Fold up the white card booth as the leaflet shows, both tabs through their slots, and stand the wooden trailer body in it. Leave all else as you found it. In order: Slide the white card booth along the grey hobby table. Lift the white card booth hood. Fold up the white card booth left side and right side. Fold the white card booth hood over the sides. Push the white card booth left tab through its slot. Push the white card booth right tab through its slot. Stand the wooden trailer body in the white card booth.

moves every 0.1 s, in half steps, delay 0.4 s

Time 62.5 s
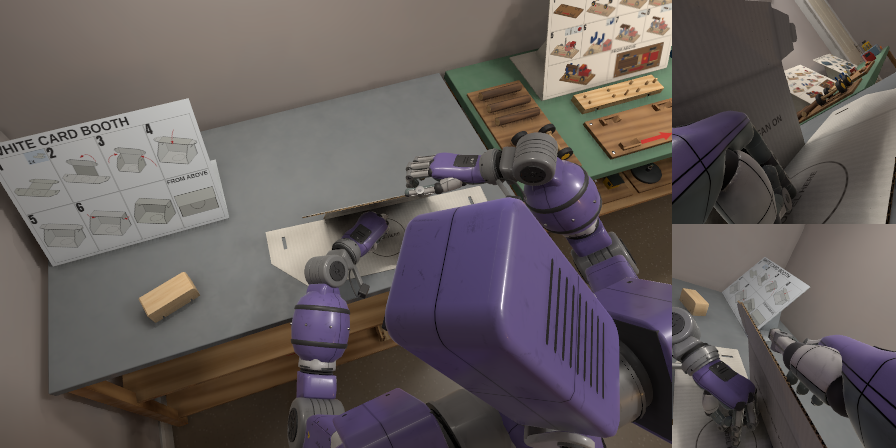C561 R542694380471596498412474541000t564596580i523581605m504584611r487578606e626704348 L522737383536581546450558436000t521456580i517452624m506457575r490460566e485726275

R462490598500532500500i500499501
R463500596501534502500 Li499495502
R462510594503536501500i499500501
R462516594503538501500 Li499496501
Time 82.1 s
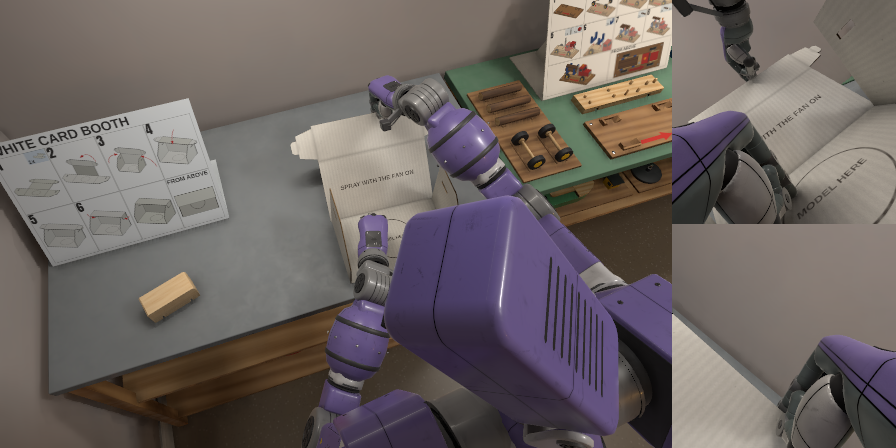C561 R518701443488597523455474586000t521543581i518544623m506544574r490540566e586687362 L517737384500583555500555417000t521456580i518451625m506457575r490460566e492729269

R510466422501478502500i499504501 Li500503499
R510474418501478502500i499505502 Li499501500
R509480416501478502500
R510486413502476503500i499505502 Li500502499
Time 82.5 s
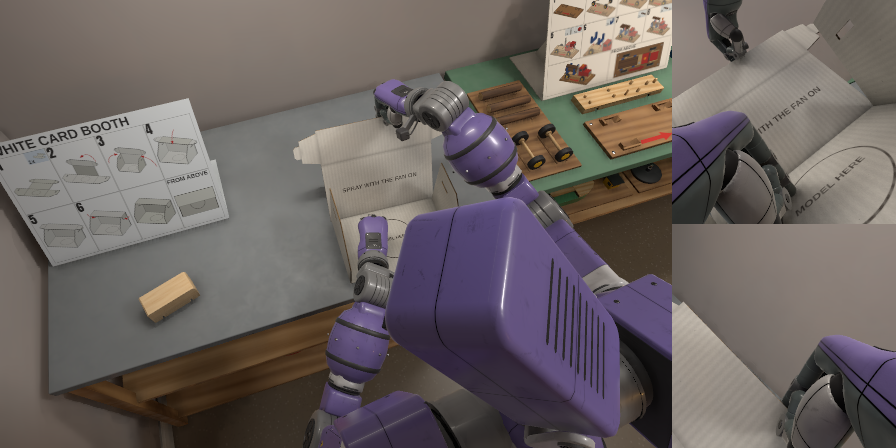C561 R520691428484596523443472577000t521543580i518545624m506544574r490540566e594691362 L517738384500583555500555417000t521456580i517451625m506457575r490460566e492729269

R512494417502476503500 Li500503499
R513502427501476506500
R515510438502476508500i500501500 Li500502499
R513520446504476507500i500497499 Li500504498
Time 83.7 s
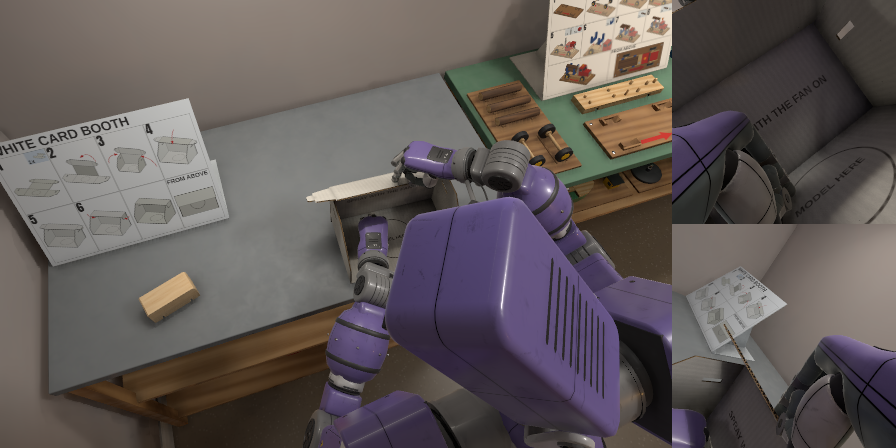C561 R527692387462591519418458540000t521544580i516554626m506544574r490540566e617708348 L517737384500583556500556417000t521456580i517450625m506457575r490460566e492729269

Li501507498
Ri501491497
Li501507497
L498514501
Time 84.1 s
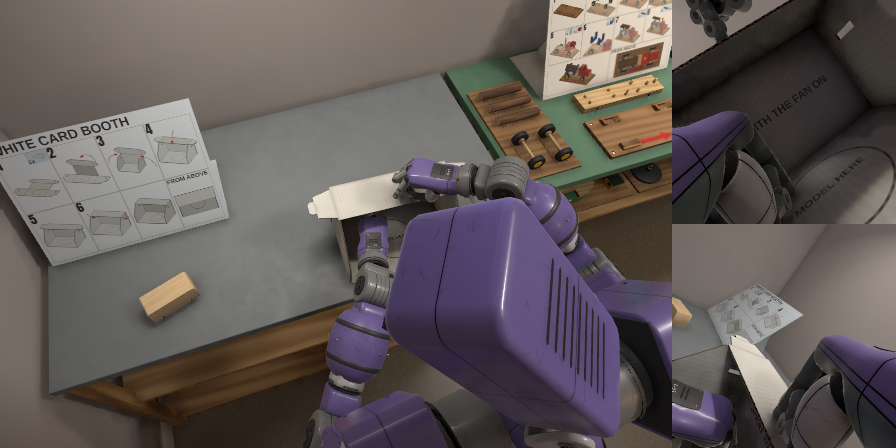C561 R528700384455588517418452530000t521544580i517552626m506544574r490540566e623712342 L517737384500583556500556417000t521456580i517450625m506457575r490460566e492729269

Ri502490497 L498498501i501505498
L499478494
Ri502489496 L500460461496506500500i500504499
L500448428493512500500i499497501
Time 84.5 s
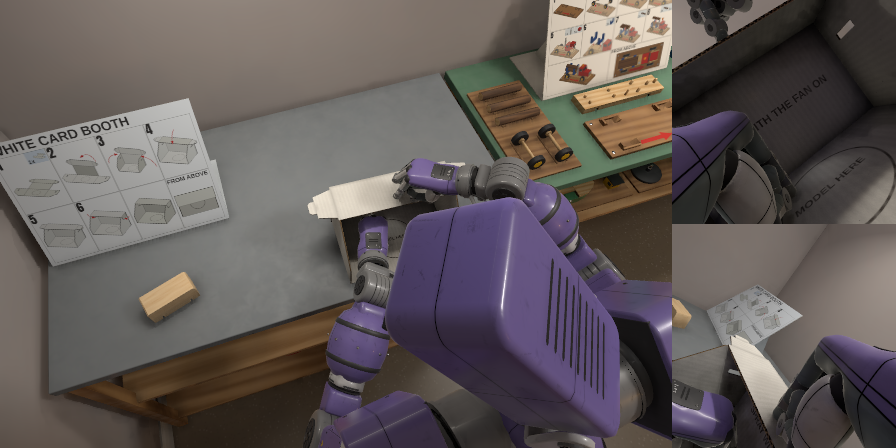C561 R528700384455588517418452530000t521544580i517551625m506544574r490540566e623712342 L517737384500583556500556417000t521456580i517452624m506457575r490460566e492729269

Ri502488496 L494442418492516498500
Ri502488495 L484432424492518498500
L474424439493522495500i500498501e406454490
Ri501490496 L463418452492524493500
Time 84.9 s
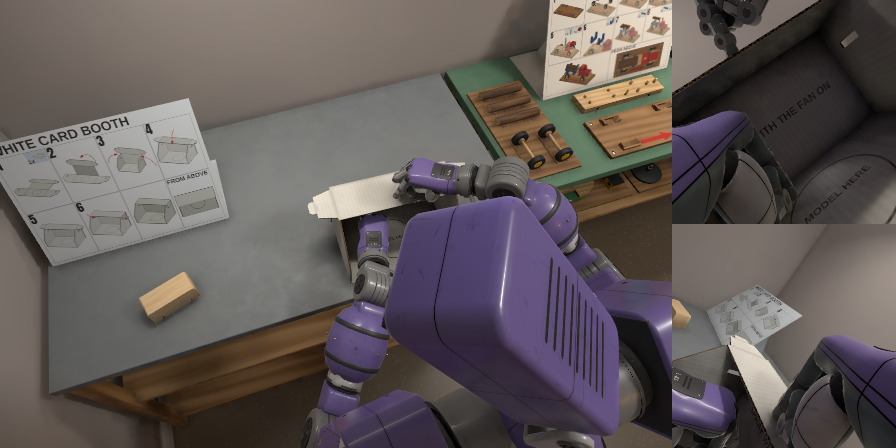C561 R528700385455587517418452530000t521544580i517551625m506544574r490540566e623712342 L517732379502585553497553415000t521456580i518456623m506457575r490460566e486728266

R501518502i501491497 L444424463492518491500
L426438472493512488500
Ri502490496 L408456482494502485500
L399474494494494485500
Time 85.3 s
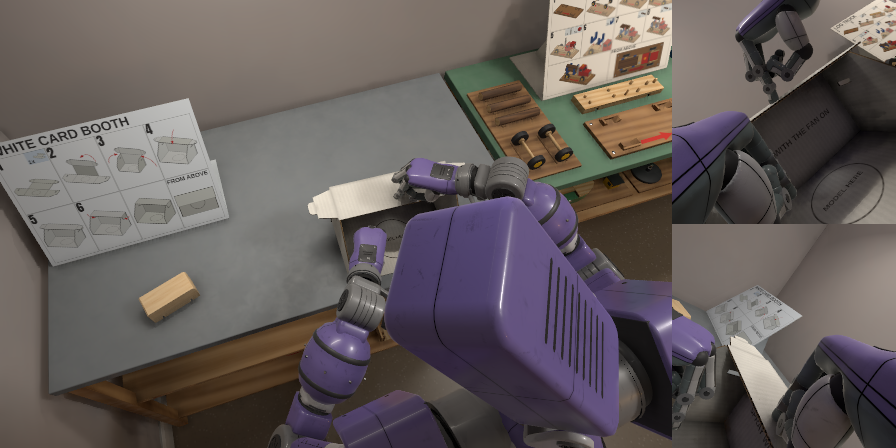C561 R528700385455587517418451530000t521544580i517547624m506544574r490540566e623712342 L513716363511587548487549414000t521456580i517452625m506457575r490460566e468719262

L397484506495488487500
L404488519496486486500
L426496543498484485500
L450502569498482485500
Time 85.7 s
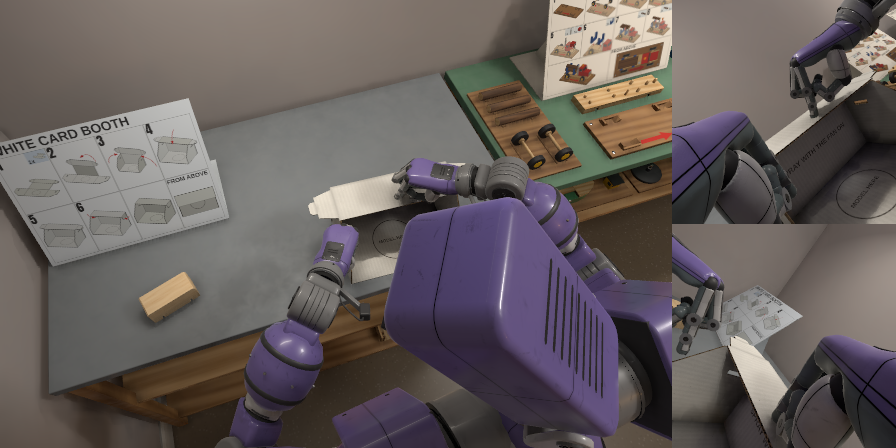C561 R528700385455587517418452530000t521544580i517547624m506544574r490540566e623712342 L497705357521588543486546412000t521456580i518452625m506457575r490460566e452706254

L474506582497482488500
L483506582498482489500
L494504550499488494500
Ri501491496 L501502518
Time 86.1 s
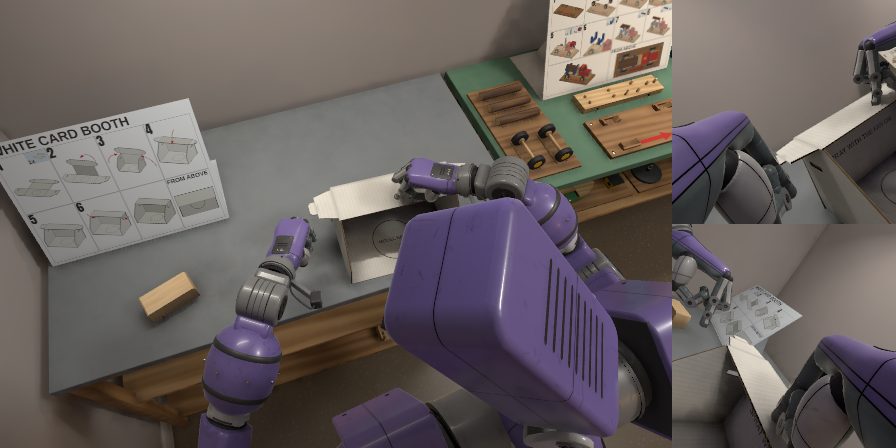C561 R528700385455588517418452530000t521544580i518547624m506544574r490540566e623712342 L479703363527586543501545411000t521456580i518452625m506457575r490460566e450703257

hold
hold
hold
hold
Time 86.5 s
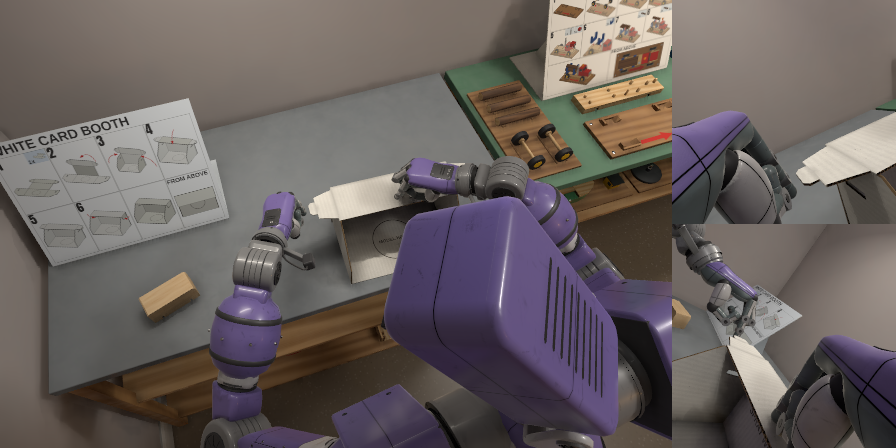C561 R528700385455588517418452530000t521544580i518547624m506544574r490540566e623712342 L476704376529585544512543410000t521456580i518452625m506457575r490460566e454706267

hold
Ri501492496 L501502502
Ri501493497
Ri500495497 L501502502
hold
Ri500495498
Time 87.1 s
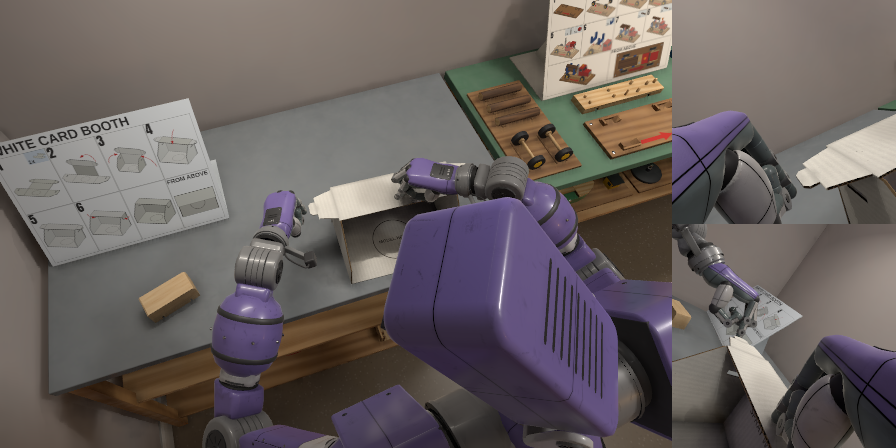C561 R528700385455587517418452530000t521544580i517547624m506544574r490540566e623712342 L476704377528585545513543411000t521456580i518452625m506457575r490460566e454706267

Ri500497499 L505502501
Ri501491497 L515502503501500502500
L519504505
R498520504 L516506507
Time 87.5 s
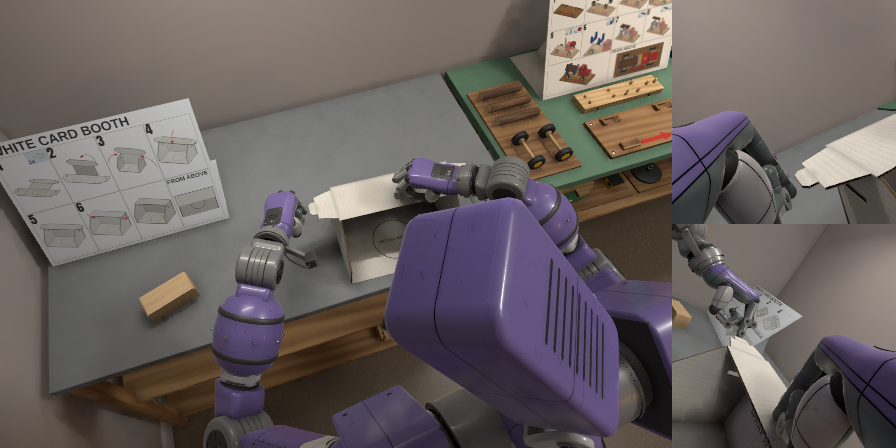C561 R528700384455587517418451530000t521544580i517549625m506544574r490540566e623712342 L476704377528585545513543411000t521456580i518452625m506457575r490460566e454706267

R497520502 L515510505500502496500
R496520500i502491496 L519514505499502491500
L520514507500502488500
Ri501493497 L519514505500500484500i499499500
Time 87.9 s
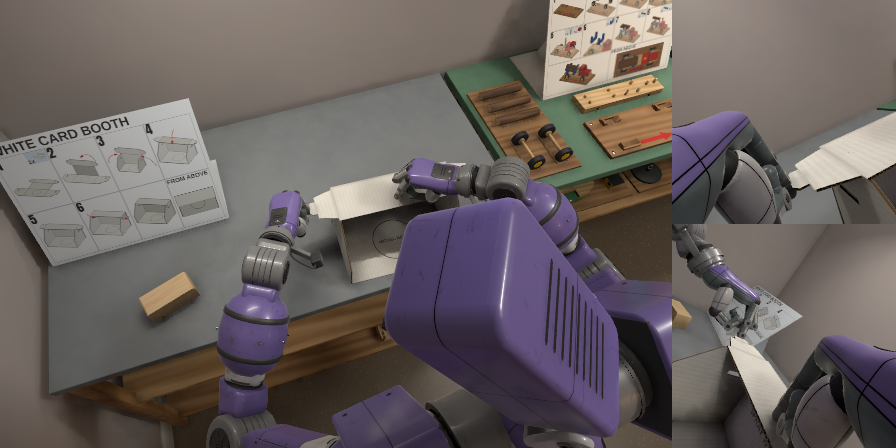C561 R528700384455587517418452530000t521544580i517548625m506544574r490540566e623712342 L478704377527585545513544411000t521456580i518453624m506457575r490460566e455707268

L519512505499500478500
R497524499i500496499 L518508508498500473500
R498522501i500497499 L513504506500500468500i499498501
R498522501i500498499 L509498504499500463500
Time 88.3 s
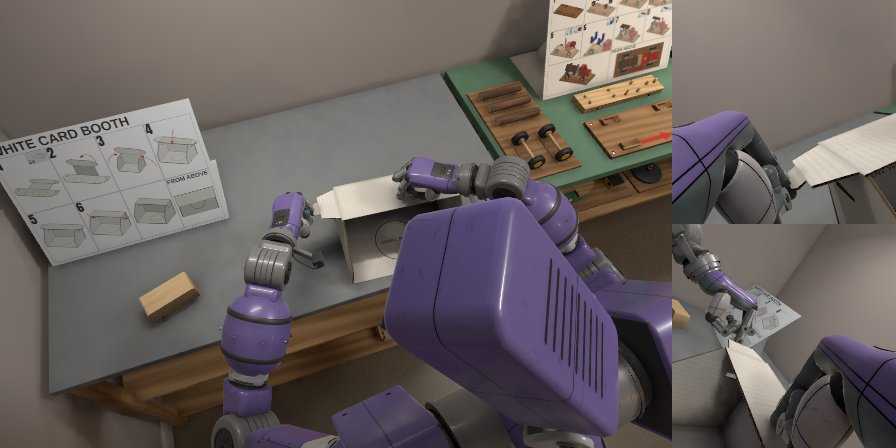C561 R528699385455587517418452530000t521544580i518542622m506544574r490540566e623712342 L481707378534582545516542411000t521456580i517453624m506457575r490460566e457710267

Ri500497499 L507496505499500463500
Ri500498499 L508496507499500463500
Ri500498499 L508498507499500463500
R497522502i499500500 L510498506498500464500
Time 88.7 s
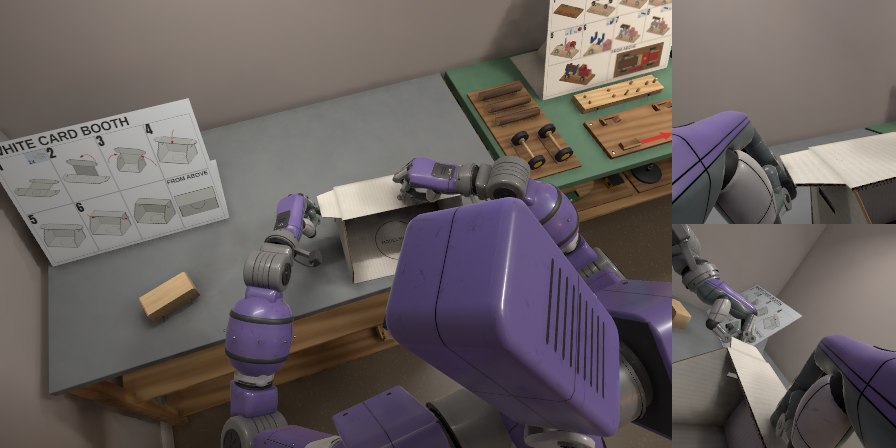C561 R528699384455588517418452530000t521543581i518543623m506544574r490540566e623712342 L485707379553572545525537410000t521456580i517453624m506457575r490460566e460712267

Ri499502501 L513494506499500463500i500499500
L514490508499500463500
L510492506500500472500i500501500
Ri499502501 L505496504499502487500i499498501
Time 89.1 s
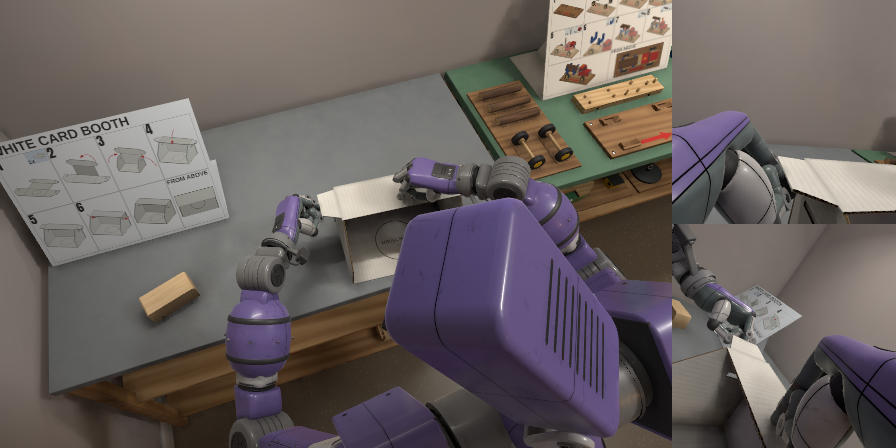C561 R528699384455588517418452530000t521544580i518543623m506544574r490540566e623712342 L487706379570555544534528410000t521456580i517453624m506457575r490460566e463715267

Li500499501
Ri499503501 Li500499500
Ri498505502
hold
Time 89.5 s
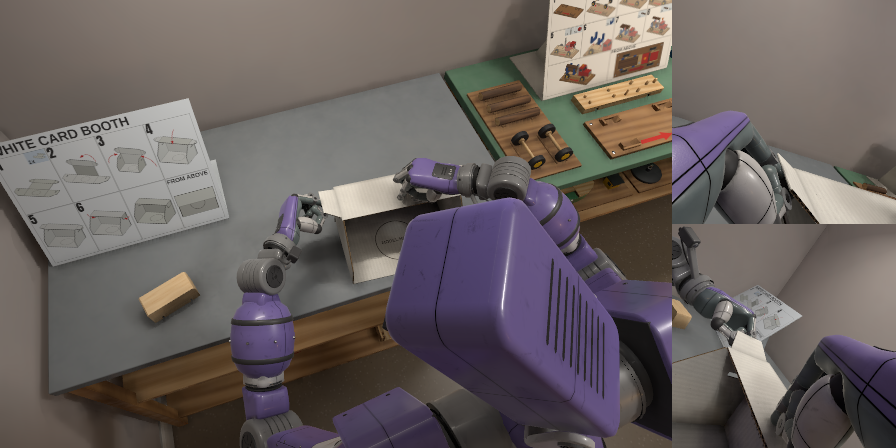C561 R528699384455588517418452530000t521544580i518544623m506544574r490540566e623712342 L490703380580540544539521410000t521456580i517452625m506457575r490460566e466717268

Ri498506502 Li499496501
Li499495502
hold
Ri498506502 Li499496501
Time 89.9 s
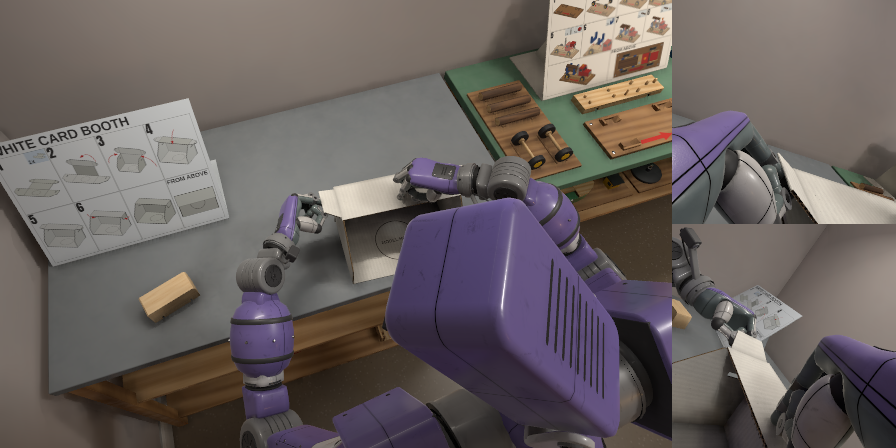C561 R528699384455588517418452530000t521544580i518545624m506544574r490540566e623712342 L490703380580540544539520410000t521456580i517453624m506457575r490460566e466717268

Li500501499
Li500504499
Li500503499
Li500502499
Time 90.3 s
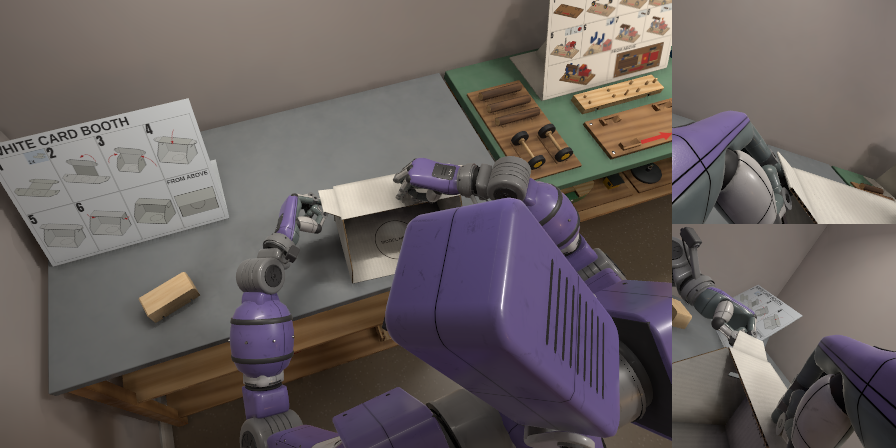C561 R528700384455588517418452530000t521544580i517547624m506544574r490540566e623712342 L490703380580540544539520410000t521456580i516448626m506457575r490460566e466717268

hold
Li500503499
L493504500500500507500i500501500
L480512498501504522500
L466508497501506534500
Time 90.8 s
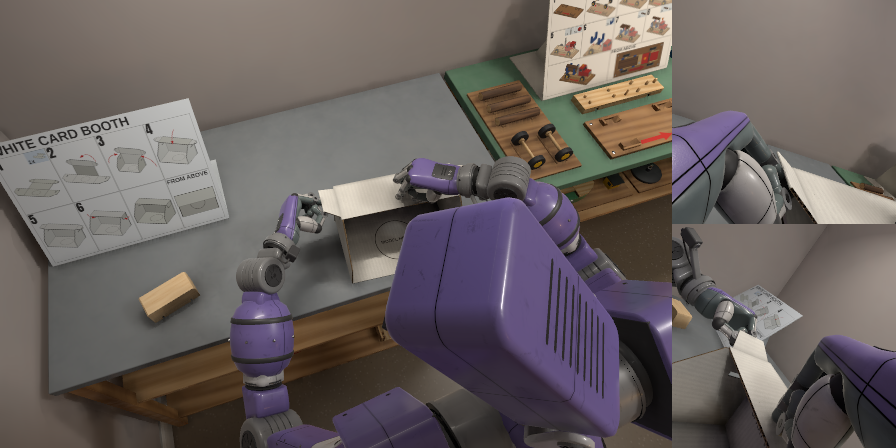C561 R528700384455588517418452530000t521544580i517548625m506544574r490540566e623712342 L490703380580540544539521410000t521456580i517453624m506457575r490460566e466717268

L455494494501502537500i500500499
L464472493501500537500
L487452498502500538500i500499500
L514452504502500536500
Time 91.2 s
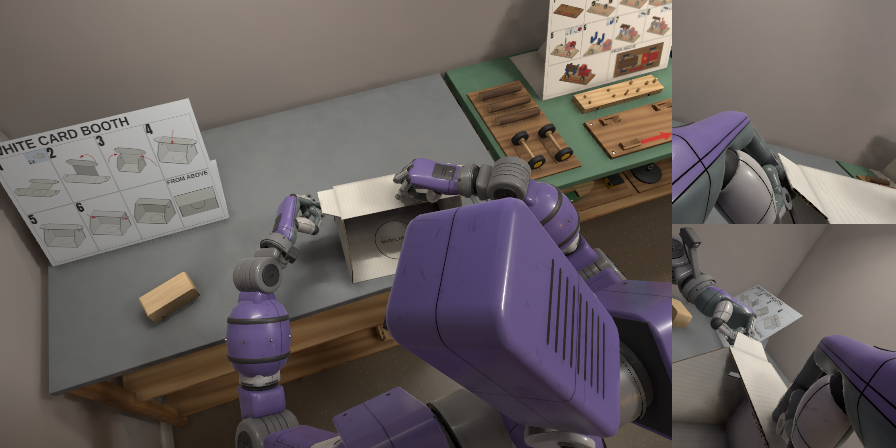C561 R528700384455588517418452530000t521544580i517548625m506544574r490540566e624712342 L486705379575551542533526409000t521456580i517453624m506457575r490460566e463715268

L536474509502500536500
Ri498503501 L536506509502500531500
L517534506501500518500
L506550503500500507500
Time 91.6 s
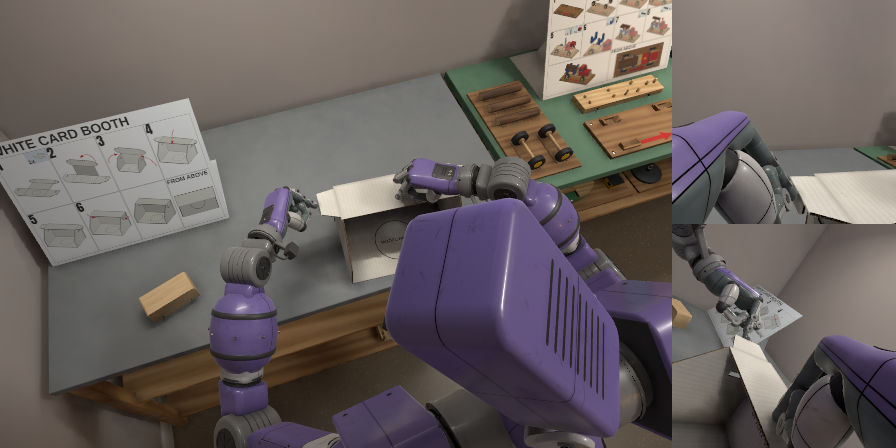C561 R528700384455588517418452530000t521544580i517548625m506544574r490540566e624712342 L483697379558569543525535410000t521456580i518455624m506457575r490460566e456708270

L512554505
Ri499502500 L519546505
L520532507i499498501
Ri499501500 L520520507
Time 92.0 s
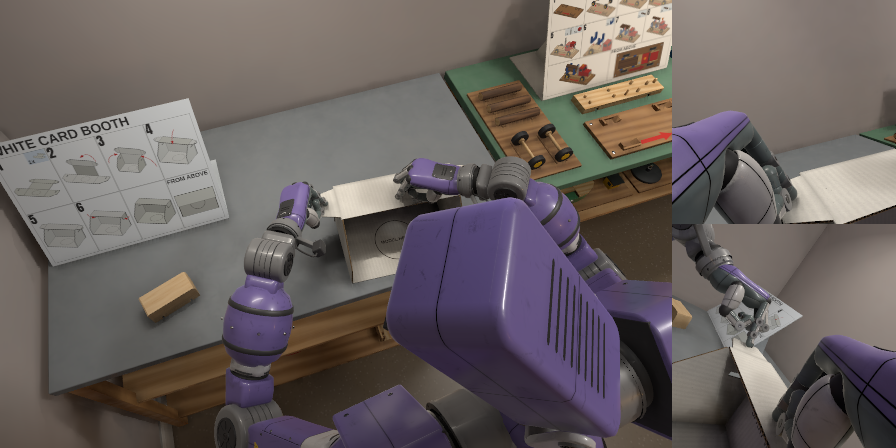C561 R528700384455588517418452530000t521544580i517549625m506544574r490540566e623712342 L487702380546577544519540410000t521456580i518454624m506457575r490460566e458709271

Ri499502501 L518510508i499497501
L515506505i499497501
Ri499500500
Ri499501500 Li499496501
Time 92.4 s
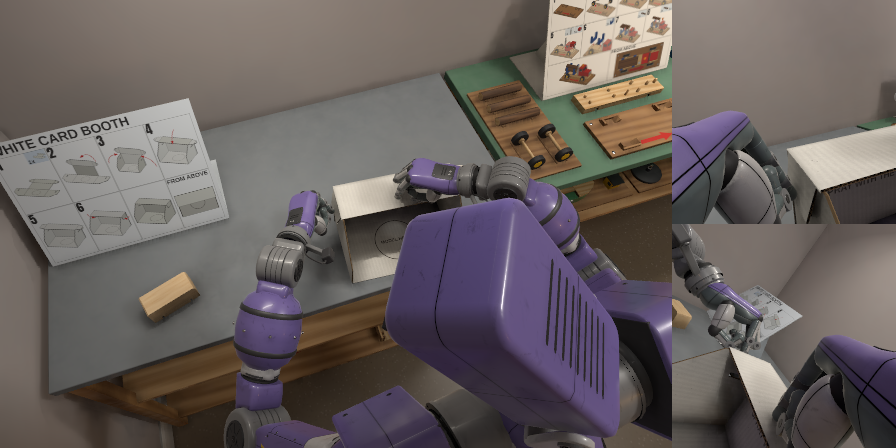C561 R528700384455588517418452530000t521544580i517549625m506544574r490540566e623712342 L491709381546577543519539410000t521456580i517454624m506457575r490460566e461712271

L512506505
Ri499500500 Li499496501
Ri499499500 L502502503
Ri499500500 L483496498i499495502
